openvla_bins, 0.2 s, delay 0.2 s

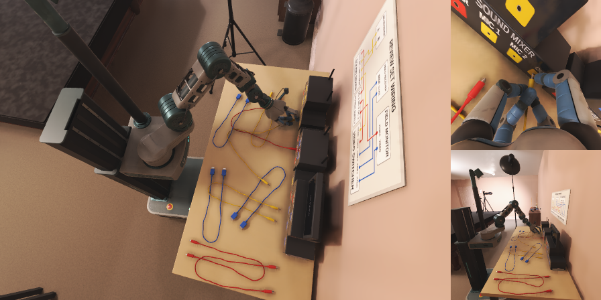R 327 -149 1145, 77 41 50, -27 90 -33, 0, tips 0 -5 155, 36 0 159, 0 12 159, 13 0 136. Base. Camera 1064, -10 -37 -92

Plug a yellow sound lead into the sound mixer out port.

113 130 128 138 100 146 0 128 128 128 124 128 127 128 128 128 128 128 128 128 128 128
